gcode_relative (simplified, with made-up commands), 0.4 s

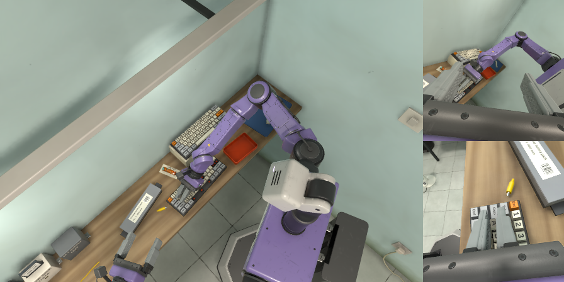R 468 -28 59, 20 71 -68, 96 -27 0, 15. L 432 207 385, 7 -99 -14, -90 -13 41, 94. Base. Camera 157 264 1376, 20 -40 -89, -91 -41 -3

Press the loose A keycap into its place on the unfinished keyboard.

T1 G91 G1 X0.7 Y0.0 Z-7.7 A0.0 B0.0 C0.0 S13.2
